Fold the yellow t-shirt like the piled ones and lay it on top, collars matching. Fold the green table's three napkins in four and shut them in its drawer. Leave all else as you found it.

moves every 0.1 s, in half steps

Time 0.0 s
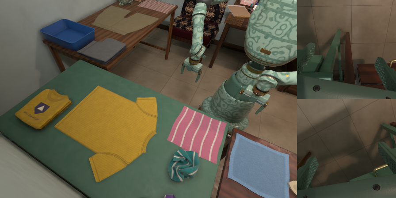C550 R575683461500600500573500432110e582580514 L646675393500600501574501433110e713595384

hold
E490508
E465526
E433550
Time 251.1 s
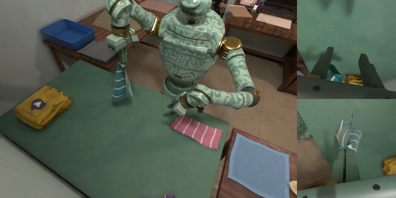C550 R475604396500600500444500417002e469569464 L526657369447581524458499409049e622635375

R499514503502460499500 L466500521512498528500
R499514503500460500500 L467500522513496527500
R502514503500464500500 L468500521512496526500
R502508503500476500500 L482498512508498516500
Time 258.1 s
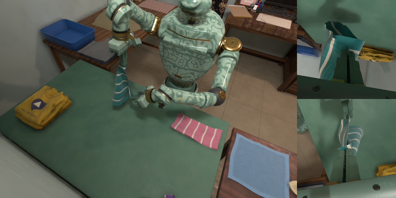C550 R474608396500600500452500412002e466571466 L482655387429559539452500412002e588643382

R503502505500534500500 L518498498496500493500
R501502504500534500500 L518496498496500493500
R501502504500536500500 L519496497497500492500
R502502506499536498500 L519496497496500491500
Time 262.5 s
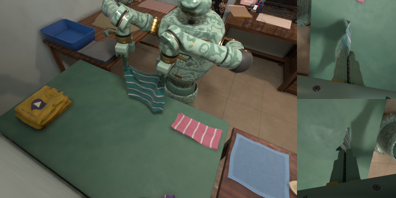C550 R475619409500600500521500598002e452579475 L520623385495600502452500412002e592588383

R501502504500534500500 L502484503497500495500
R501502504500534500500 L505486504497500495500
R501500504500532500500 L505486504497500495500
R502500503500520500500
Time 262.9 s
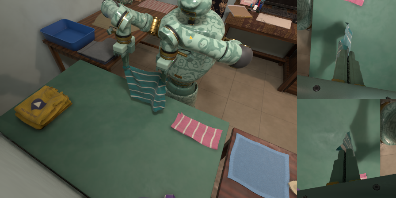C550 R475619410500600500545500589002e451580475 L521620385499600500453500412002e591585385

hold
hold
R500498500498500501500
hold
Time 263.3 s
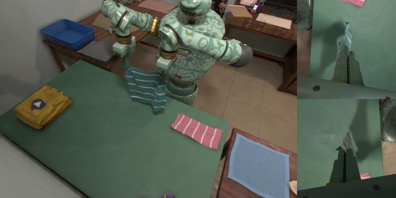C550 R475620410500600500547500588002e451581475 L521620385499600500453500412002e591585385

hold
R501498502
hold
hold
R506498506 L505500504
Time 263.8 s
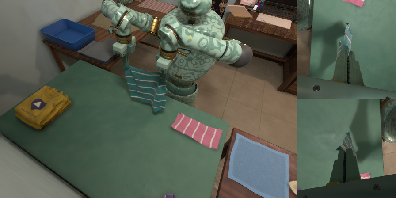C550 R475620410500600500547500588002e451581476 L521620385499600500453500412002e591585385

R514500510 L514504507
R522500514 L522506512
R523500516 L526508514
R524502518 L526508514
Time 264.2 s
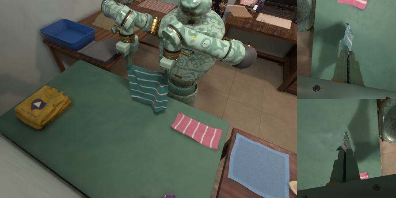C550 R478620412500600500547501588002e450581476 L524621387499600500453499412002e595585384

R525504519 L527508516
R526506521 L528510517
R526506524 L528512520
R525506527 L527514523
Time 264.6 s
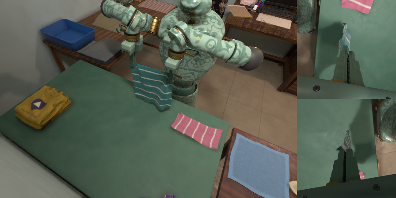C550 R484621416499600500547501588002e449581477 L530624390499600500452499412002e601586382

R524508529 L526512524
R523510530 L525514527
R522510533 L523514530
R522514536 L523516535
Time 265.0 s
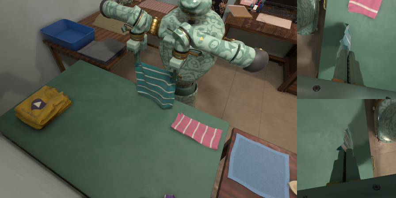C550 R488623423499600500547501588002e447583479 L535627396499600500453499412002e605586381

R520516537 L524516539
R513520523 L516520530
R500524500502500499500 L506522513
R488528479 L495526489
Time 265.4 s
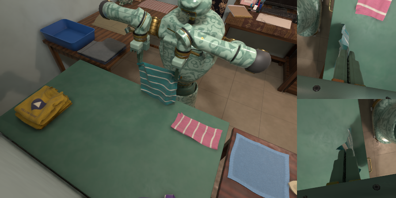C550 R491628427500600500547500588002e445586481 L538631401499600500453499412002e607587380

R482530469 L486530471
R481528465 L481530465e483534489
R481526465 L481528465e482534491
R481524465 L481524465
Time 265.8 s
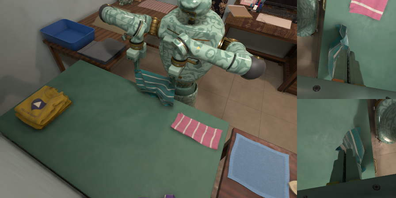C550 R487634420500600501547499588002e446589477 L535637395500600500453500412002e605594378

R481520465 L481522465
R479518466 L481520465
R479520466 L480520463
R481520465 L480520463
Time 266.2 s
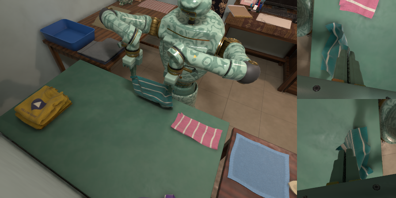C550 R482638412500600501547499588002e447591473 L530642387500600500453500412002e602599377

R482522466 L481522465
R483522468 L482522466
R483520468 L483522468
R482520469 L483520468
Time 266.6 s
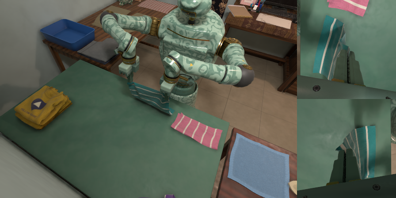C550 R479643405500600501548499588002e448594469 L526647379500600500453500412002e598604376

R482522469 L483520468
R483522471 L484520470
R486522471 L484522470499500498500
R488520474 L485522474
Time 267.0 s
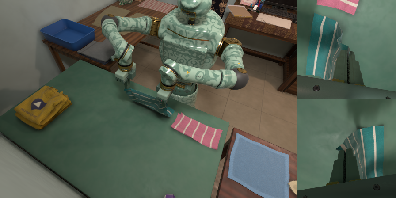C550 R475648398500600500547500588002e450596465 L523652372500600500452500412002e594608377

R487520477 L486520476
R488520479 L488520479
R489518481 L491520479
R492520484 L492520481
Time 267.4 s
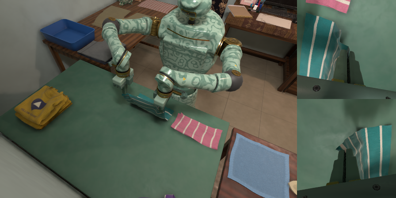C550 R472652393500600500548500588002e451599461 L520656367500600500453500412002e591611377

R493520486 L493520486
R492518488 L492520488
R493518490 L493518490
R496512493 L496512493
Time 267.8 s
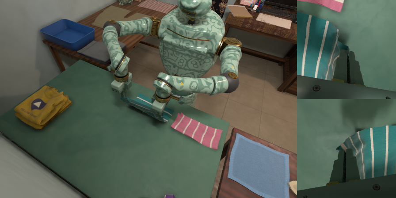C550 R471657390500600500548500588002e452602459 L518661364500600500453500412002e589615378

R499504498 L501504497
hold
L501498502
hold
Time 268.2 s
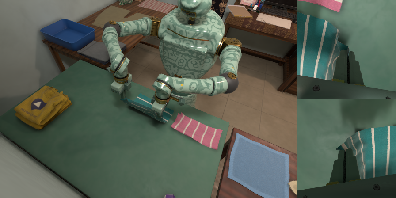C550 R470657390500600500548500588002e452602459 L518662364500600500453500412002e589615378

hold
hold
R506506506498502501500 L505508504497504502500
R512516511497504502500 L509518506495506503500
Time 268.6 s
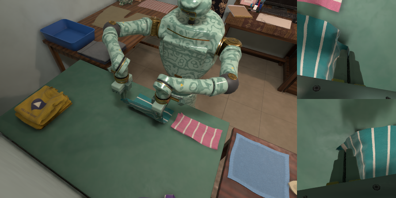C550 R471659390499600499548501588002e452602459 L518663364499600498451498413002e589616378

R517522515495506503500 L512524507493506504500
R519522518492506503500 L514524510493506504500
R520518523492504503500 L514522514489504505500
R523518528492504503500 L518520519487502506500e533524492
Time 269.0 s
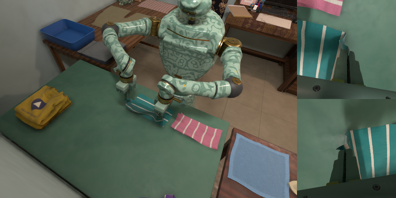C550 R475663394497600494551506586002e449605463 L521668366496600492448491415002e595620376

R527516533491502504500 L521516524486502507500
R527516537491500504500 L523514528486502507500
R528516539492500506500 L521514532484500508500
R527518537492500506500 L521516532484500508500
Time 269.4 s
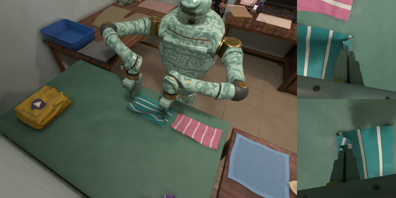C550 R481667402493599488552514584002e445607467 L526672372489598481449478417002e603623374

R527522537489500505500 L520520530483500511500
R526526535489500505500 L521520527483500511500
R523530535489500505500 L518520527484500508500
R522532533491500504500 L517522525484500508500
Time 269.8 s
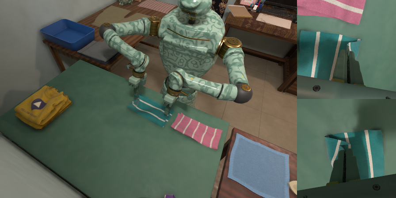C550 R486673409489597480551523583002e443611471 L530676378482593469451464420002e608626374

R522532533491500504500 L517522525484500508500
R523530530492500506500 L517520525484500508500
R522528529492500506500 L517520525484500508500
R518528527491500504500 L516520523486500507500
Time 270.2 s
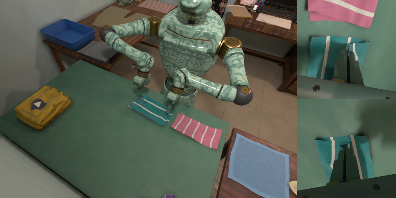C550 R490680415485595473550530581002e442614472 L533681383477588458454452425002e611630374

R515526526491500504500 L514520522487500506500
R514524524493500504500 L514520522487500506500
R513520520493500504500 L513516520487500506500
R512518518495500503500 L511514517491500504500
